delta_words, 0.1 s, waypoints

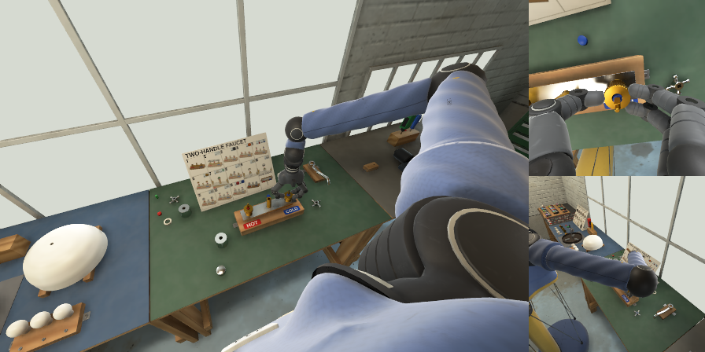R 111 752 604, -1 100 0, 99 1 16, 32, tips 0 -30 158, 15 26 160, -15 25 160. Base. Camera 847, 0 71 70, 100 0 0

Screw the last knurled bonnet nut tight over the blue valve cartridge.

R right 0 cw 33 close 15t500509496i500492497m500493497 B500500500
